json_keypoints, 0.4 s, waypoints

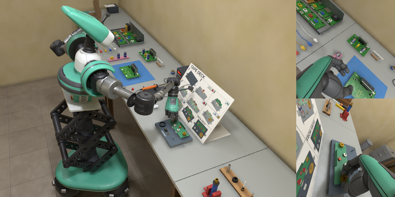R 437 -387 45, -1 0 -100, -46 -89 0, 11, tips 8 31 123, 24 57 125, 4 57 125, -10 43 56, -22 42 51. L 364 425 199, 33 -72 -61, -53 -67 51, 32, tips 15 -24 124, 24 -70 125, 6 -70 125, -10 -40 66, -21 -39 60. Base. Camera -210 -1427 1096, 34 73 -60, 91 -41 2
{"right": {"points": [437.5, -387.2, 165.4, 444.0, -373.6, 45.4, 429.7, -400.9, 45.4], "thumb": [8.3, 31.4, 123.3], "index": [24.5, 57.1, 124.6], "middle": [4.2, 57.2, 124.5], "ring": [-9.8, 42.8, 56.0], "little": [-22.1, 41.7, 51.1]}, "left": {"points": [324.6, 511.5, 272.0, 350.4, 407.4, 212.3, 377.9, 442.3, 185.7], "thumb": [14.6, -23.6, 124.0], "index": [23.8, -70.4, 125.4], "middle": [6.2, -70.4, 125.4], "ring": [-9.9, -40.2, 66.2], "little": [-21.1, -39.3, 59.6]}, "base": [0.0, 0.0, 0.000]}

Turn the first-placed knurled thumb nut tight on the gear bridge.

{"right": {"points": [439.5, -386.4, 167.1, 436.4, -368.8, 47.1, 440.8, -404.9, 47.2], "thumb": [7.7, 29.0, 123.3], "index": [24.6, 60.7, 124.0], "middle": [3.3, 59.5, 124.2], "ring": [-9.8, 41.8, 56.0], "little": [-21.7, 41.7, 51.1]}, "left": {"points": [324.5, 511.1, 272.1, 350.4, 407.1, 212.3, 377.7, 441.9, 185.9], "thumb": [14.8, -23.0, 123.9], "index": [23.8, -70.7, 125.4], "middle": [6.2, -69.6, 125.4], "ring": [-9.9, -40.3, 65.6], "little": [-21.5, -39.2, 59.1]}, "base": [0.0, -0.1, -0.001]}
